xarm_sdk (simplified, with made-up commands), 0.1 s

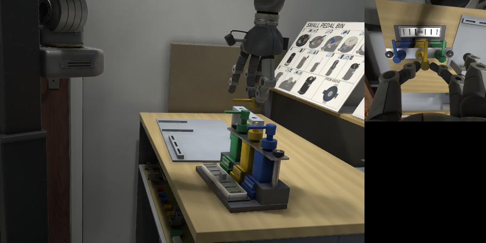R 349 -523 1069, 1 4 -100, 46 88 4, 20, tips 0 -23 176, 30 99 175, 0 20 177, -30 99 175. Base. Camera -450 -1146 1234, 64 73 -24, 76 -65 6
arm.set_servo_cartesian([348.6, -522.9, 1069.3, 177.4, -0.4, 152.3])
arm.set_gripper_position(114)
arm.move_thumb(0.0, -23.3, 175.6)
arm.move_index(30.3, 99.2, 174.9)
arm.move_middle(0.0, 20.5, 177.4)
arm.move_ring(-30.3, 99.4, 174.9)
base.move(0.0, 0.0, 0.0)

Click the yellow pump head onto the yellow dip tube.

arm.set_servo_cartesian([345.2, -537.1, 1048.0, 178.1, -0.2, 154.8])
arm.set_gripper_position(32)
arm.move_thumb(0.0, -14.1, 172.0)
arm.move_index(30.3, 99.1, 175.0)
arm.move_middle(0.0, 4.8, 171.4)
arm.move_ring(-30.3, 99.3, 175.0)
base.move(-0.1, 0.0, 0.0)
